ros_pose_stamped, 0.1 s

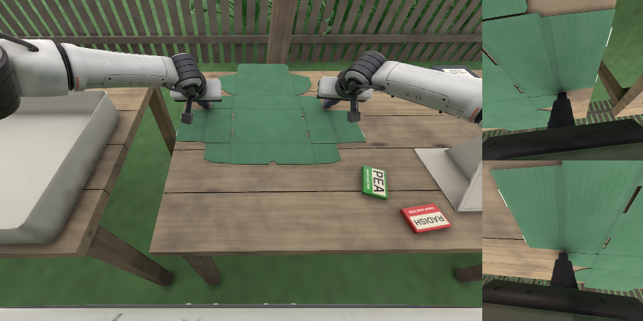R 720 -290 817, 60 -9 -79, 14 99 -1, 0. L 715 116 817, 61 -1 -79, 1 100 -1, 0. Base. Head 0 53. Camera 143 -1 1259, 61 0 -80, 0 -100 0
right_pose: {position: {x: 0.7196, y: -0.2901, z: 0.8169}, orientation: {x: 0.067, y: 0.944, z: -0.027, w: 0.322}}
right_gripper: {position: 0.0000}
left_pose: {position: {x: 0.7155, y: 0.1156, z: 0.8169}, orientation: {x: 0.002, y: 0.946, z: -0.004, w: 0.325}}
left_gripper: {position: 0.0000}
base: {forward: 0.0000, left: 0.0000, turn_left: 0.000}
head: {pan: -0.001, tilt: 0.921}

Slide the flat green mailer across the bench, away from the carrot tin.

right_pose: {position: {x: 0.7076, y: -0.2411, z: 0.8114}, orientation: {x: 0.027, y: 0.957, z: -0.008, w: 0.288}}
right_gripper: {position: 0.0003}
left_pose: {position: {x: 0.7046, y: 0.1616, z: 0.8124}, orientation: {x: -0.002, y: 0.957, z: 0.001, w: 0.290}}
left_gripper: {position: 0.0001}
